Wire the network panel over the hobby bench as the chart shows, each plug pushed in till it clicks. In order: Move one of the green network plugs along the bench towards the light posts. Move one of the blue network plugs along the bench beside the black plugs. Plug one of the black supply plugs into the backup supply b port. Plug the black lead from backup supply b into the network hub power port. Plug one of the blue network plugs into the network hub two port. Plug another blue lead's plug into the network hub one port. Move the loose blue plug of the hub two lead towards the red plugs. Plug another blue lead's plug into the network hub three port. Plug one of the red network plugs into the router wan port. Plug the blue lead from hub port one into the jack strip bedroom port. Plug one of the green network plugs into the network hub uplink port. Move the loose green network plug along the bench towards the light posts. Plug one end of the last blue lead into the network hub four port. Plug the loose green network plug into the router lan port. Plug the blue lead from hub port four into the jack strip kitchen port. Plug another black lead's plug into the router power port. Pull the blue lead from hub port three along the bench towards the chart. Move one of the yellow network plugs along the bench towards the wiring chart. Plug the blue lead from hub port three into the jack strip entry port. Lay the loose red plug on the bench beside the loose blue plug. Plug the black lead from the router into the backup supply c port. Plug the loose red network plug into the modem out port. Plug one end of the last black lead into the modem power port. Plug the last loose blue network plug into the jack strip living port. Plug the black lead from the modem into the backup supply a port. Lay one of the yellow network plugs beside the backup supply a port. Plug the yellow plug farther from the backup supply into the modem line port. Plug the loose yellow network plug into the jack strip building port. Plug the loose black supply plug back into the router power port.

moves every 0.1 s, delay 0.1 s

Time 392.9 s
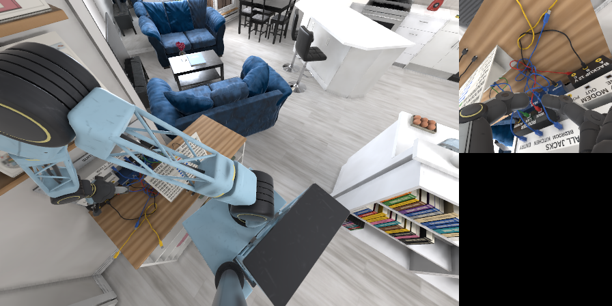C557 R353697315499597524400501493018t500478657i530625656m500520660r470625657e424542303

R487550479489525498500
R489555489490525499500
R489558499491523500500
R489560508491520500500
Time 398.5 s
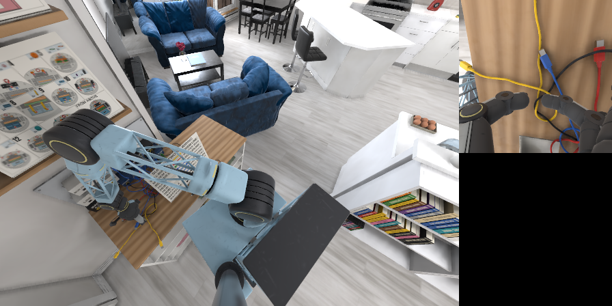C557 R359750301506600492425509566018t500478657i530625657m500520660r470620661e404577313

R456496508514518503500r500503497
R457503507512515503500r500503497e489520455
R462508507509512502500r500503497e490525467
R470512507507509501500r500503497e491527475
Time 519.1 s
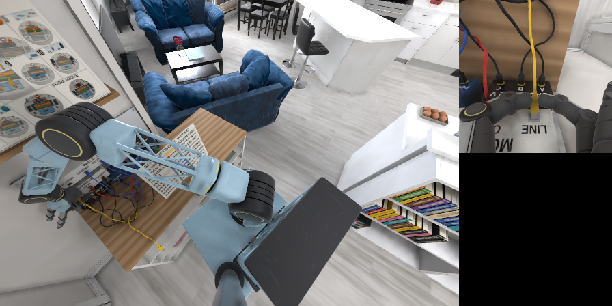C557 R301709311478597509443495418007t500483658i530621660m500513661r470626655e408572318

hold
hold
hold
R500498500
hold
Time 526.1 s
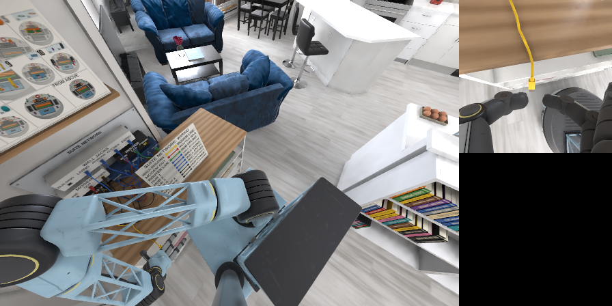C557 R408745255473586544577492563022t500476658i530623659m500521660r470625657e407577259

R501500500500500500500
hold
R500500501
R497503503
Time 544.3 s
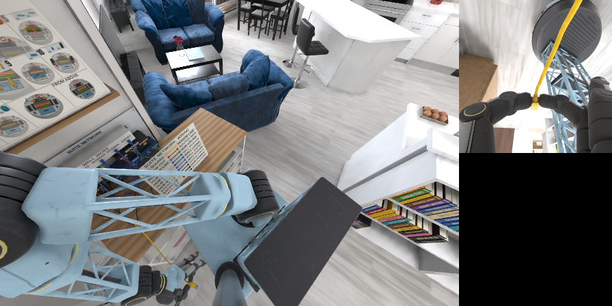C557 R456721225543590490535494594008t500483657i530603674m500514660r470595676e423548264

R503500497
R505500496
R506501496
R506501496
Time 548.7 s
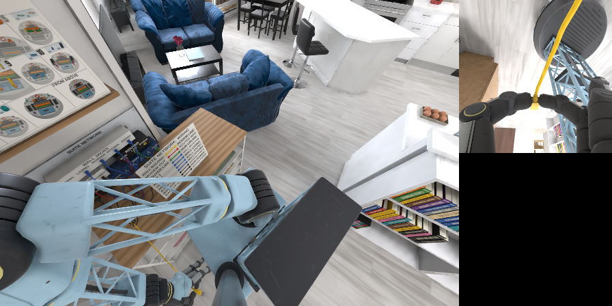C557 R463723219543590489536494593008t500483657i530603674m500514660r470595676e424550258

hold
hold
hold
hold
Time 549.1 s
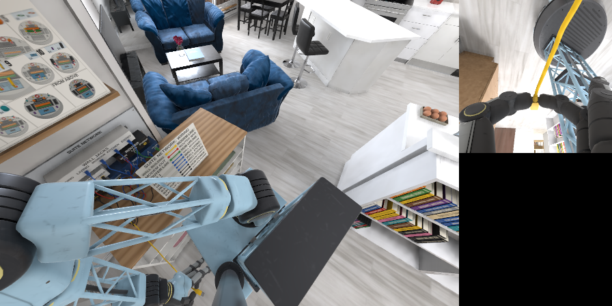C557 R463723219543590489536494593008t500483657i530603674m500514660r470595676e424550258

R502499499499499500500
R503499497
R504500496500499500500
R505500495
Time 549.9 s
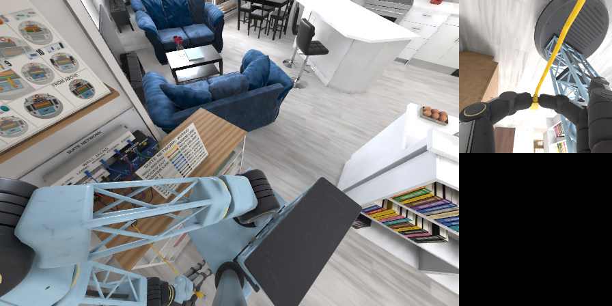C557 R465722216543590489535494593008t500483657i530603674m500514660r470595676e425550256

R505499495
R506499495
R506499495
R505500495
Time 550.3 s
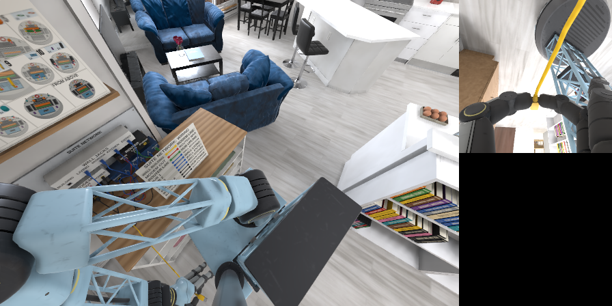C557 R467722214543590489535494593008t500483657i530603674m500514660r470595676e425550254

R505500495
R505499495
R505499495
R505499495
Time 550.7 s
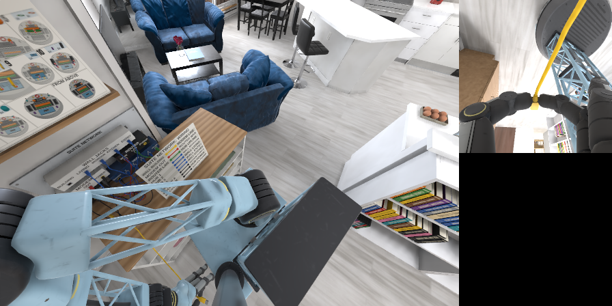C557 R468722212543590489535494593008t500483657i530603674m500514660r470595676e426550253

R505499495
R506499495
R505499495500500500500
R505499495
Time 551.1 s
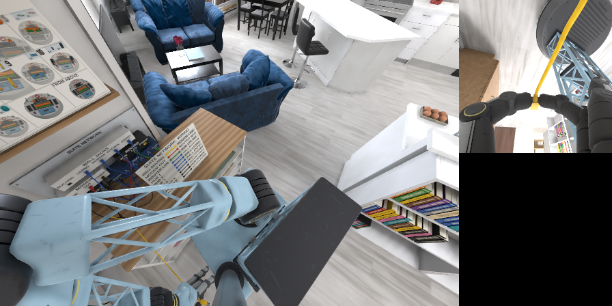C557 R470722211543590489535494593008t500483657i530603674m500514660r470595676e427550251

R505500495
R505500495
R506499495
R506499495
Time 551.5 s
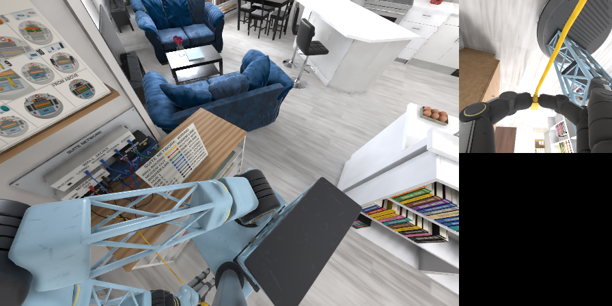C557 R471722208543590489536494593008t500483657i530603674m500514660r470595676e428550249

R506499495
R505499495
R505499495
R505499495
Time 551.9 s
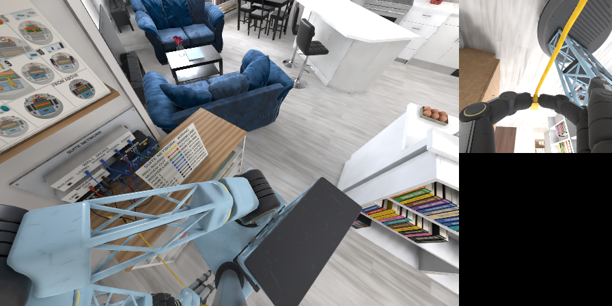C557 R473721206543590489536494593008t500483657i530603674m500514660r470595676e428550247

R505499495
R506499495
R506500494
R506500494
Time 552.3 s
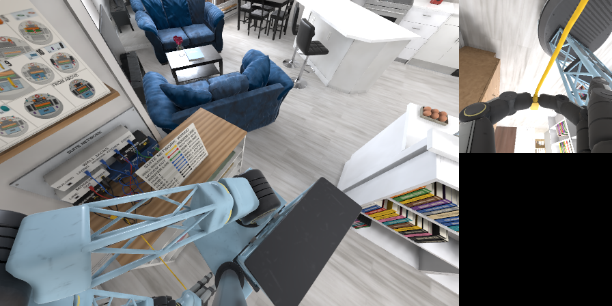C557 R474721204543590489536494593008t500483657i530603674m500514660r470595676e429550246

R505499495
R505499495
R505499495499500500500
R506499494
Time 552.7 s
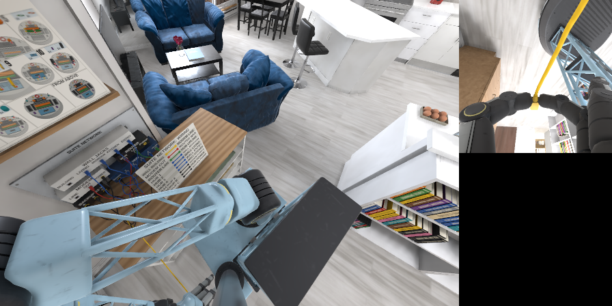C557 R476721203543590489536494593008t500483657i530603674m500514660r470595676e430550245

R505499495
R506500495
R506500495
R505499495
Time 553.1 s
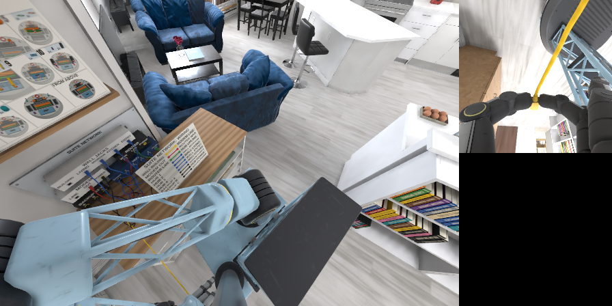C557 R477721201543589488537495593008t500483657i530603674m500514660r470595676e430550243

R506499494
R506499495
hold
hold
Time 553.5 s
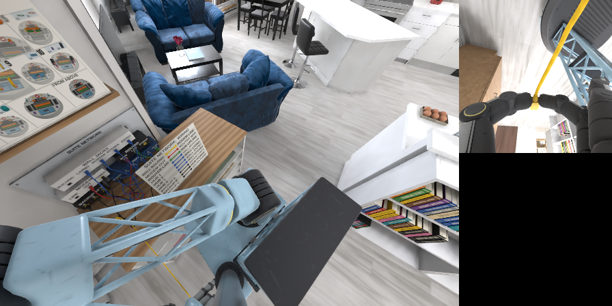C557 R478721199543589488537495593008t500483657i530603674m500514660r470595676e431550242

R502500499
hold
hold
hold
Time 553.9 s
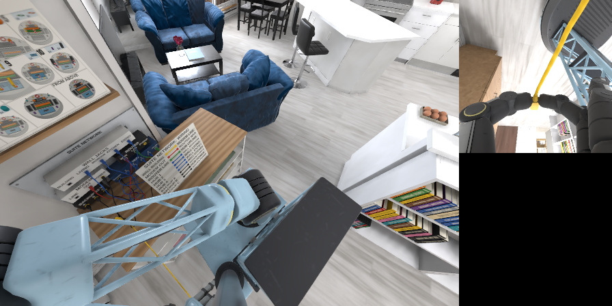C557 R479721199543589488537495593008t500483657i530603674m500514660r470595676e431550242

R500497500
R497495501500499499500
R492490504499499498500
R487486506498499497500e494493523
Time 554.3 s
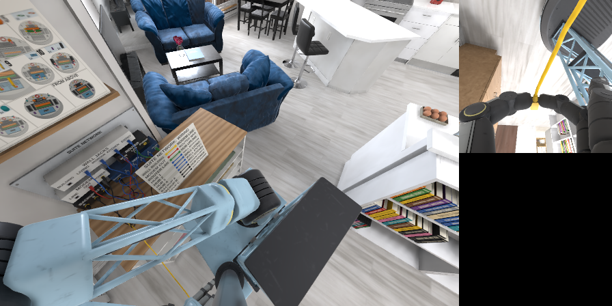C557 R477718200544589488536495593008t500483657i530603674m500514660r470595676e431548245

R484479508498499496500e494490530
R481474509498499495500
R480471509498499494500
R481470508497499493500
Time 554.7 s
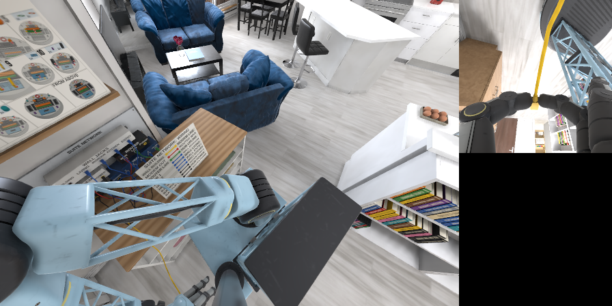C557 R469708203550585486535495594008t500483657i530603674m500514660r470595676e430543258

R482469507497499492500
R483469506497499493500
R485470506498499493500
R487472505498499493500
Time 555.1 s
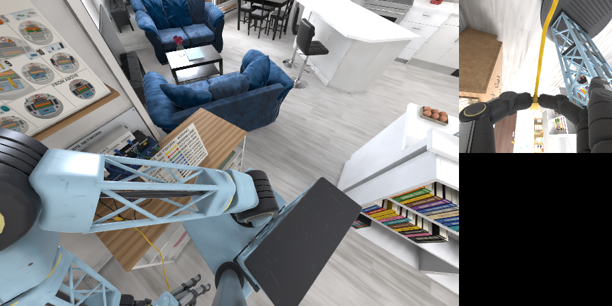C557 R462694206559579483533495594008t500483657i530603674m500514660r470595676e431537270

R489477503498499494500
R492482502498499496500
R495488501498500497500e500499511
R498493501499500498500e498501508
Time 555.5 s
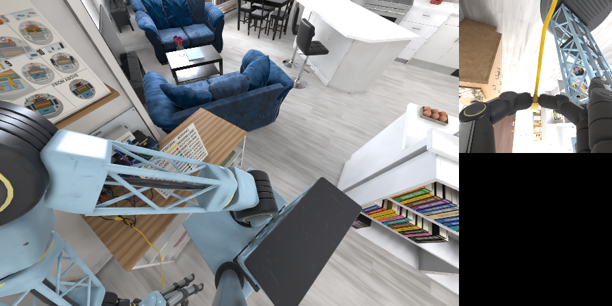C557 R458686207564575482532496594008t500483657i530603674m500514660r470595676e432535276

R499497501
hold
hold
hold
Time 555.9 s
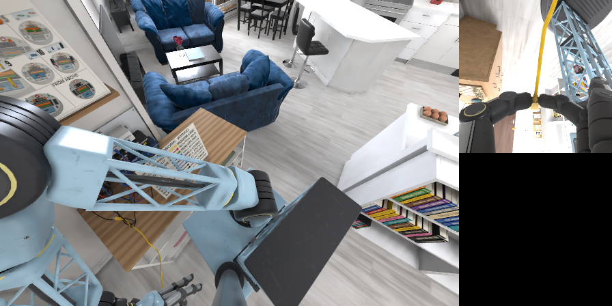C557 R458685207564574482532495595008t500483657i530603674m500514660r470595676e432535277

R500496500
R499491500500500499500
R497483500499500498500
R495476499499500498500
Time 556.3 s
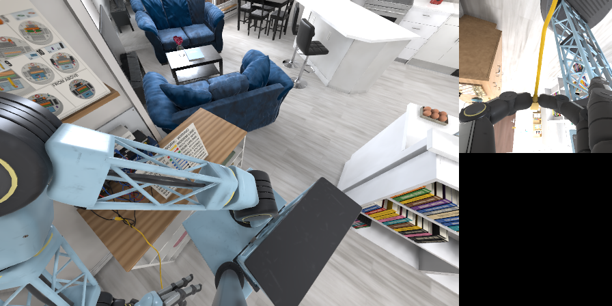C557 R458681207565573481532495595008t500483657i530603674m500514660r470595676e434533278

R493467499499500497500
R492461499499500497500
R490457500498500496500
R489457501498500496500
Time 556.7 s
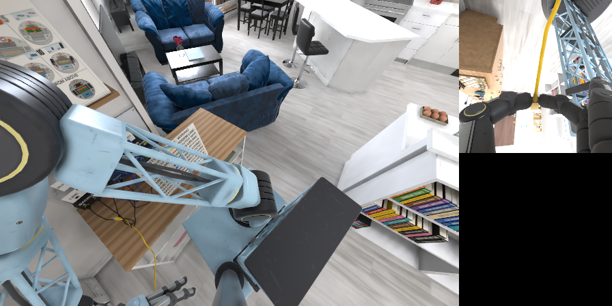C557 R454665207568571480532496595008t500483657i530603674m500514660r470595676e442525282

R487457501498500496500
R487457501499500495500e513489512
R487457502499499495500
R486457503498499495500
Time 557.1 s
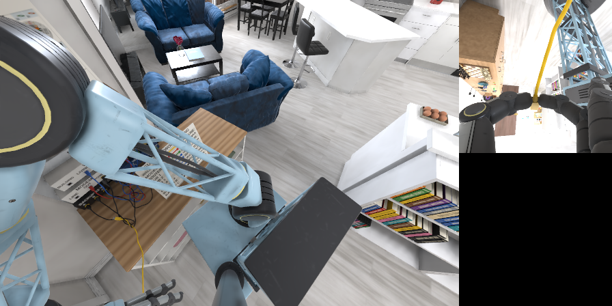C557 R448647207572566479532496595008t500483657i530603674m500514660r470595676e450519287

R485457503498500495500
R484458503498500496500
R484462504498500496500
R486465504499500496500
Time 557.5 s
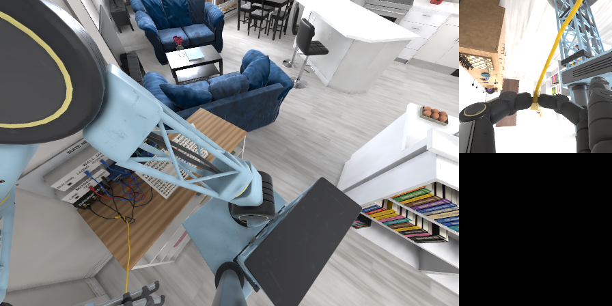C557 R442629209575562477532497595008t500483657i530603674m500514660r470595676e455516290

R488471503499500496500
R491478502
R494485502499499498500
R497491501
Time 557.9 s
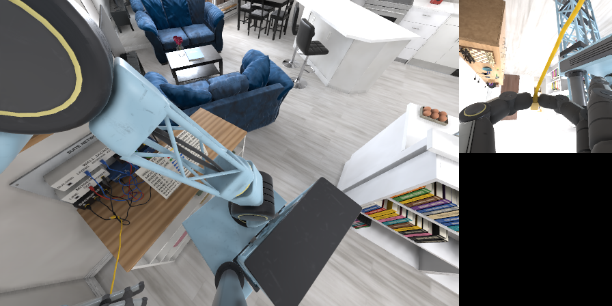C557 R437618210577559476532496595008t500483657i530603674m500514660r470595676e457515291

R499496500
R500499500
hold
hold
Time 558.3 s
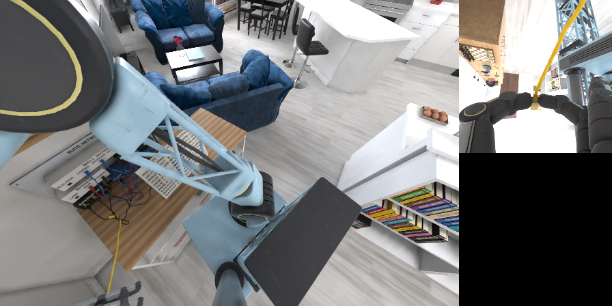C557 R437618210577559476531497595008t500483657i530603674m500514660r470595676e457515291

hold
hold
hold
hold
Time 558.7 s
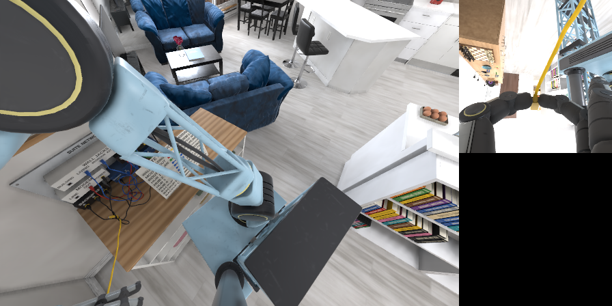C557 R437618210577559476531497595008t500483657i530603674m500514660r470595676e456515291

hold
hold
hold
hold
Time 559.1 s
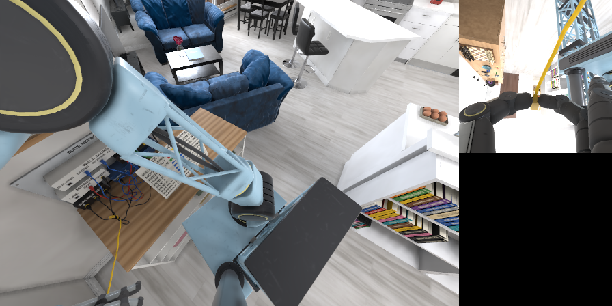C557 R437618210578559476531497595008t500483657i530603674m500514660r470595676e456515291

hold
hold
R502501501
R505504503
R508509505501499502500
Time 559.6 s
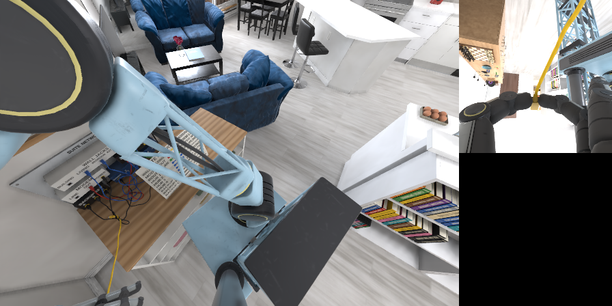C557 R437618211578559477531497595008t500483657i530603674m500514660r470595676e457515291

R511513508501498503500
R514519511502497504500
R515524513502496505500
R514527514502495506500
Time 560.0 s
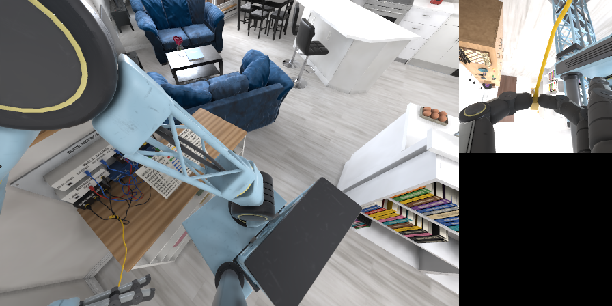C557 R442625214576562480528496596008t500483657i530603674m500514660r470595676e459513291

R512528515502494506500
R508529515502494507500
R505531514502494507500
R502531513502493507500e493504499
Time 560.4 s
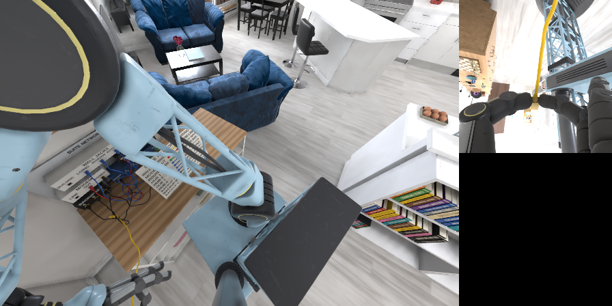C557 R447638221571569488521496598008t500483657i530603674m500514660r470595676e459514290

R499531513502492508500e492505499
R495531513501492508500
R494531512501492508500
R490530511501491508500
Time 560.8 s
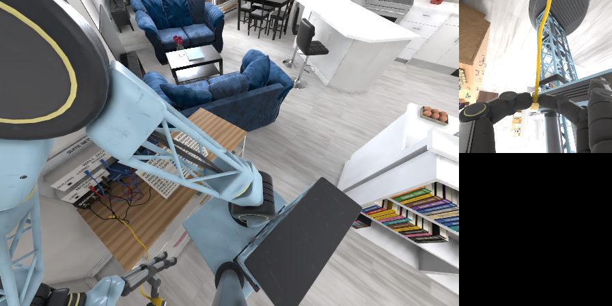C557 R446652227565576497510496599008t500483657i530603674m500514660r470595676e453517289

R487529510501491508500
R486527509501491508500
R486523508501492508500
R488518505500493507500
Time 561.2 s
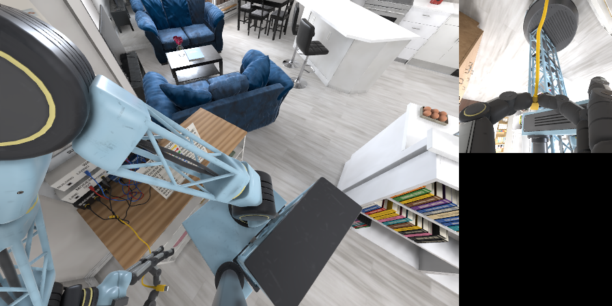C557 R440665231556583506496495600008t500483657i530603674m500514660r470595676e448520286

R490513504500495505500
R493509503500496503500
R495506502500498502500
R498502501500499502500
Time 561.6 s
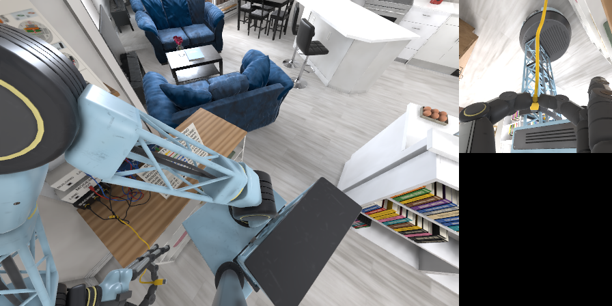C557 R436670233551586510489495599008t500483657i530603674m500514660r470595676e446522285

hold
hold
R500500500
R499501500
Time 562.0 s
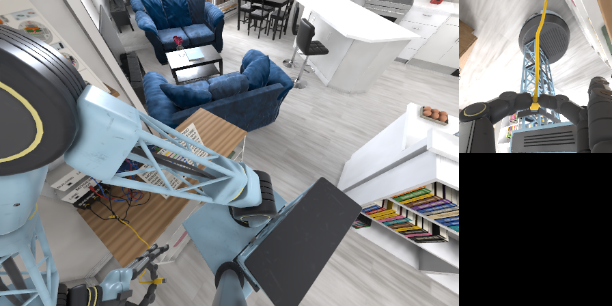C557 R435671233549586510489495599008t500483657i530603674m500514660r470595676e446522284

R497502500500498501500
R492503501500495501500
R484507502500489502500
R477510503499484504500
